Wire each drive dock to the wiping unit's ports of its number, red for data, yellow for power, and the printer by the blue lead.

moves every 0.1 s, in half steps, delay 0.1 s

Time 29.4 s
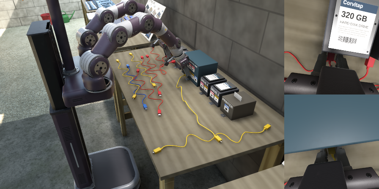C533 R560672563539591513531500405025e494577521 L537673637529595508530499405024e473575604

R494492498 L494494496
R488476496 L486476494
R478462490500504500500 L474458494502496498500
R460458485498514506500 L452456503502484498500
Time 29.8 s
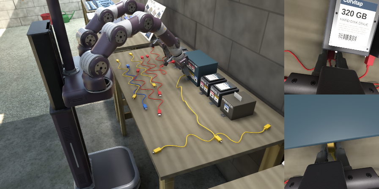C533 R559670563540591513531500405025e493574521 L536672637530595508530499405024e472573604

R446462481496524512507 L436464511502470500508
R446474483496530514500 L434476519502464502500
R452488485498532516500 L440488523500462502500
R460498487498532516500 L444496525500462500500
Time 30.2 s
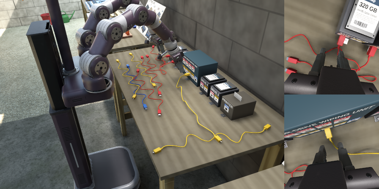C533 R549662560536593506517500401032e487566520 L524664639529594515547500412032e465562602

R464502489498532516500 L446498523502462500500
R462504489500532516500 L446500523502462500500
R460504489500532516500 L446502525502462500500
R462502489500534514500 L448502525502462500500
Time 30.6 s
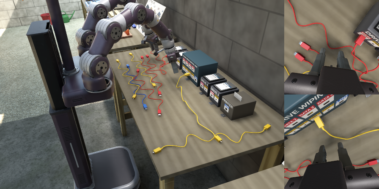C533 R540663558525597498493500400032e486565521 L512664645524594523570500429032e460559603

R462504489502534510500 L448502525502462500500
R460504487502534506500 L448502523502462500500
R460502487502534506500 L448502523502462500500
R460502487500536504500 L446502523502462500500e488502510
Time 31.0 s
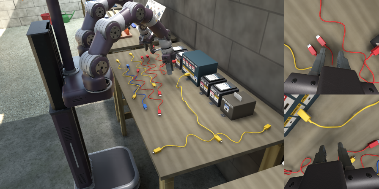C533 R532664556516598495468500405032e484564521 L502665651517594530587500451032e457558604

R460502489500536500500 L448502525502462500500e488502512
R460502489500534498500 L448504525502462500500e490504512
R460502487498534498500 L448504523502462500500
R460502487496534498500 L448502523502462500500
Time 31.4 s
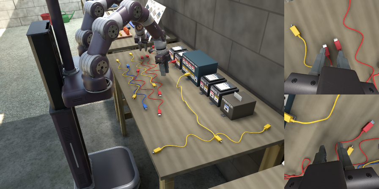C533 R524665554514599491444501417032e480562521 L491666657508594534597500478032e454559607

R460506487496536496500 L448502523502462500500
R462506489494534494500e486496516 L448504523502462502500e494508506
R464506489490532492500 L448504523502464502500
R464508489488532492500 L448504525502464500500
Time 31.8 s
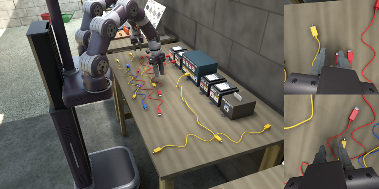C533 R515666552514598485424500435032e477560523 L479668662498593536600500506032e451560609

R464510489488532490500 L448504523502462500500
R466506489486528492500 L450502521502464500500
R468506489486526494500 L454502521502468502500
R476504492490520494500 L466500515502476502500
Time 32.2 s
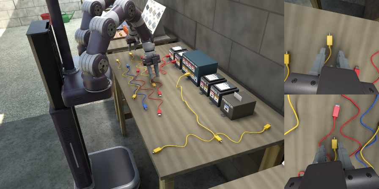C533 R508668550515595472411500454032e473562528 L469669668488593535594500533032e448562613

R484504492494514496500 L478498508502484500500
R492500494 L488498502502492500500
hold
hold
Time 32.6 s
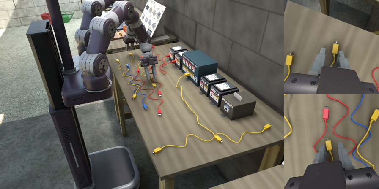C533 R504669549514593465407500464032e472564530 L463670671483593533589500545032e447563615

L500498498500500500500
L498498498
R500502498 L498500498
R506514500 L504512504
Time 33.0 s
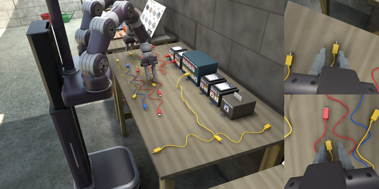C533 R504669549514593465407500464032e472564530 L463670671483593534589500546032e447563615

R512528502500502500500 L510526512
R514536502 L512534516
R512540500 L510538512500500500500
R506534498500500500500 L504534504
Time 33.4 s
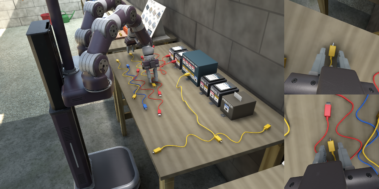C533 R507675550513593465406500465032e474569532 L466676674483593533589500546032e449568618

R500526498500500500492 L500526498500500500492
R498514498 L498514498
R498504498
hold
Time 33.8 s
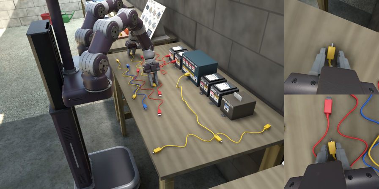C533 R507680550513593465406500465024e476574534 L466681674482593533589501546032e450574620

hold
R500500498502500500476 L498498498500500500476
hold
R498500498500500500500
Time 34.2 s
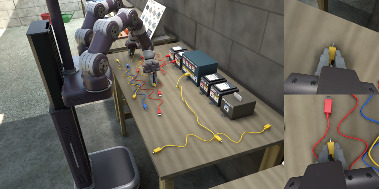C533 R507681550513593465406500465016e476574533 L466681674482593533589501546016e450574620

hold
R500496498 L500494496
R502478500500496500500 L506474492500506500500
R508456502502490500500 L514450488500512500500
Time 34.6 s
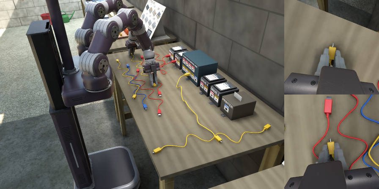C533 R507680550513593465407500465016e476574533 L466680674482593533589501545016e450573620

R514438506506482502500 L524424480500522498500
R520428508510474506500 L531406471500530500500
R524428510514472508500 L535398467500534500500
R524434512514470510500 L535400465500534500500
